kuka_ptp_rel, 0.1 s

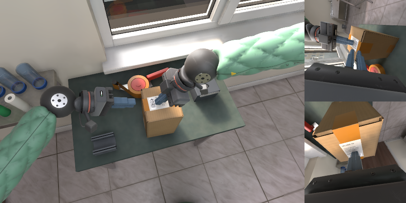R joints 110 26 -120 107 -69 37 -18, 730 76 259, 4 48 -88, -100 8 0, 0. L joints 63 58 -67 105 133 -56 -158, 737 173 282, -7 -90 -42, 3 42 -91, 9. Torso joints 696. Base. Camera 506 178 805, 38 -13 -91, -27 -96 3

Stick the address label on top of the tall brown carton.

L: GRIP(9.3)
SET_base({forward 0.0, left -0.1, turn_left -0.05})
